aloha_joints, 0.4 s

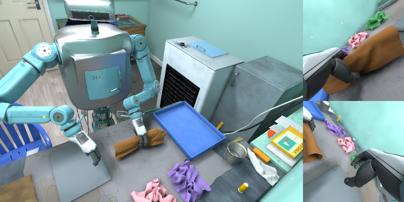R joints 58 57 -64 122 40 -62 46, 489 -197 133, 8 3 -100, 94 34 9, 45, tips 15 17 124, 21 76 125, 4 77 125. L joints 26 17 -54 113 -15 -81 56, 463 62 39, 21 0 -98, -98 1 -21, 16, tips 14 -31 123, 21 -62 125, 4 -63 125. Torso joints 318. Base. Camera 945 -253 814, -62 46 -64, 53 84 9
[0.446, 0.301, -0.935, 1.968, -0.260, -1.417, 0.979, 0.17, 0.014, -0.031, 0.123, 0.021, -0.062, 0.125, 0.004, -0.063, 0.125, 1.008, 0.990, -1.118, 2.123, 0.699, -1.088, 0.801, 0.47, 0.015, 0.017, 0.124, 0.021, 0.076, 0.125, 0.004, 0.077, 0.125, 0.318, 0.000, 0.000, 0.000]

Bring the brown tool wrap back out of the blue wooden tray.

[0.464, 0.285, -0.914, 1.934, -0.188, -1.444, 0.948, 0.01, 0.017, -0.045, 0.119, 0.020, -0.052, 0.122, 0.004, -0.060, 0.124, 1.008, 0.991, -1.118, 2.123, 0.698, -1.088, 0.801, 0.47, 0.015, 0.017, 0.124, 0.021, 0.076, 0.125, 0.004, 0.077, 0.125, 0.318, 0.000, 0.000, 0.000]
